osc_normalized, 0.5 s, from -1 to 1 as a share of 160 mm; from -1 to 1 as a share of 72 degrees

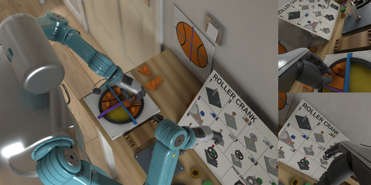R 476 -263 234, 0 0 -100, 100 0 0, 96, tips 15 -12 123, 21 106 124, 4 106 125. L 383 86 43, 3 0 -100, -83 55 -3, 6, tips 16 -37 125, 21 -56 126, 4 -58 125. Camera 130 -782 1576, 16 49 -86, 93 -37 -4

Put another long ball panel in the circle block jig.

[0.000, 0.000, 0.000, 0.000, 0.000, 0.000, -1.00, 0.000, 0.000, 0.000, 0.000, 0.000, 0.000, 0.000, 0.000, 0.000, 0.000, 0.000, -0.052, 0.000, 0.000, 0.000, 1.00, -0.008, -0.003, -0.002, 0.000, 0.000, 0.000, 0.000, 0.000, 0.000]
